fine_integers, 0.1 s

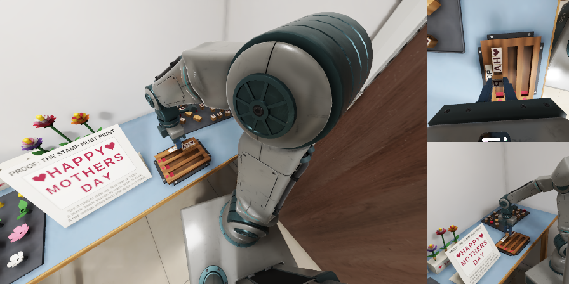R 374 169 72, 0 1 -100, -95 -33 0, 23. Camera -5 129 530, 59 -18 -79, -28 -96 0
37441,16938,7220,-25558,18200,47,2280

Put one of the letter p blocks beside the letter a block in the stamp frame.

37376,17072,5811,-25399,18423,46,0
